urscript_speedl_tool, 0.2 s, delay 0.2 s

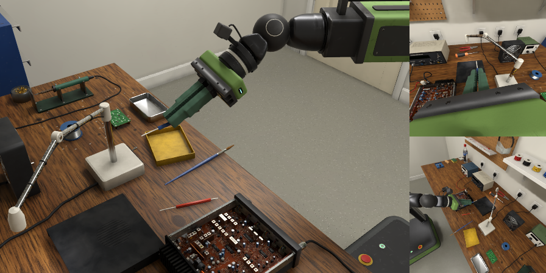R -62 447 653, -76 50 -43, -57 -19 80, 6. Camera 669, 0 60 80, 100 0 0

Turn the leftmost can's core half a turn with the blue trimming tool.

speedl(in_tool([-0.004, -0.078, 0.037, 0.28, -0.13, -1.43]), a=5)
rq_move(255)
